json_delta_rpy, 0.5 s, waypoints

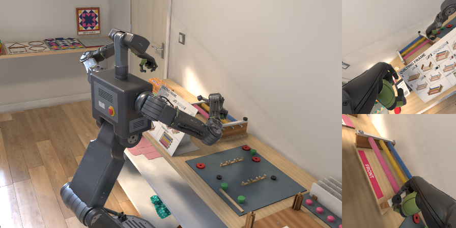R 611 -126 929, 0 0 -100, 96 29 0, 11, tips 15 28 124, 15 65 125, 7 45 63, -10 42 56, -22 42 51. L 399 269 1168, 0 -1 -100, -96 27 0, 16, tips 17 -26 107, 17 -69 108, 6 -44 74, -10 -40 66, -22 -39 60. Base. Camera -839 -1244 1857, 62 65 -44, 74 -67 6

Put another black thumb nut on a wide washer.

{"right": {"position": {"x": 1.4, "y": -3.1, "z": 0.5}, "rotation": {"roll": -0.1, "pitch": 0.2, "yaw": 0.0}, "grip": 0.00, "thumb": {"thumb_x": 0.7, "thumb_y": 10.8, "thumb_z": -2.6}, "index": {"index_x": 1.9, "index_y": -9.7, "index_z": -2.4}, "middle": {"middle_x": 0.0, "middle_y": -0.5, "middle_z": 0.7}, "ring": {"ring_x": -0.5, "ring_y": -0.5, "ring_z": 0.6}, "little": {"little_x": 0.5, "little_y": -0.4, "little_z": 0.2}}, "left": {"position": {"x": 1.1, "y": -0.1, "z": -0.5}, "rotation": {"roll": 0.1, "pitch": 0.1, "yaw": 0.0}, "thumb": {"thumb_x": -0.1, "thumb_y": 0.0, "thumb_z": 0.0}, "index": {"index_x": 0.1, "index_y": 0.3, "index_z": 0.1}, "middle": {"middle_x": 0.0, "middle_y": 0.0, "middle_z": 0.1}, "ring": {"ring_x": -0.1, "ring_y": 0.6, "ring_z": -0.2}, "little": {"little_x": 1.0, "little_y": 0.1, "little_z": -0.5}}}
